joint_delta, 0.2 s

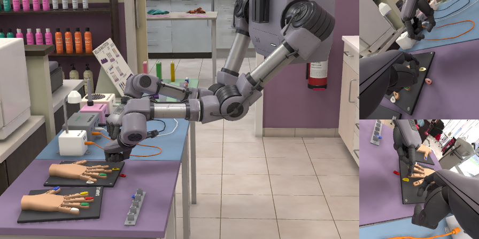R joints 18 -6 93 15 -79 -32, 559 -173 73, 1 1 -100, 83 56 1, 10, tips 15 29 109, 22 64 110, 5 43 74, -11 41 66, -27 38 59. L joints 36 -17 57 27 -75 -64, 593 -17 42, 0 -14 -99, -34 93 -13, 0, tips 27 -83 88, 26 -110 121, 5 -41 64, -11 -37 59, -27 -37 55. Torso joints 498. Base. Camera 890 1659 739, -27 -91 -30, -96 29 -2

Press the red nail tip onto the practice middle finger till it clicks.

R501499499499500500501t500499500i500500500m500500500r500500500l500500500 L509511487520490484500t500500500i500499500m500501500r500500500l500500500 B500500500
